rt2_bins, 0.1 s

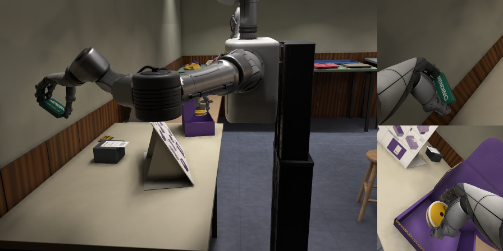R 296 -634 902, -2 0 -100, 89 46 -2, 69, tips 11 6 134, 25 90 135, 6 93 135, -11 91 131. L 663 258 1144, 39 -16 -91, -84 34 -42, 85, tips 10 0 134, 25 -101 136, 7 -102 135, -11 -102 131. Base. Camera 92 1309 1385, 13 -95 -28, -99 -13 -3

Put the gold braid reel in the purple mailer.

0 128 127 128 128 128 128 123 128 128 128 128 128 128 128 128 128 128 128 128 128 128 128 128 128 128 82 128 128 128 128 128 128 128 128 128 128 128 128 128 128 128
